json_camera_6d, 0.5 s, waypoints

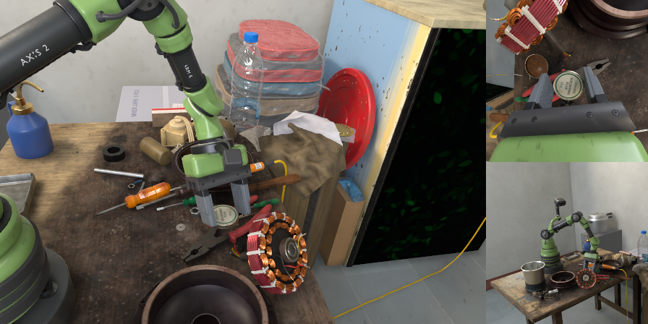R -29 82 579, 19 97 14, -85 23 -47, 52. Camera 455, 7 -83 -56
{"arm": {"position": [-0.029, 0.082, 0.579], "rotation": [0.484, 0.032, -0.874, -0.855, 0.230, -0.465], "gripper": 0.052}}

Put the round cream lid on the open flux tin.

{"arm": {"position": [0.027, 0.076, 0.609], "rotation": [0.486, 0.031, -0.874, -0.852, 0.239, -0.465], "gripper": 0.043}}
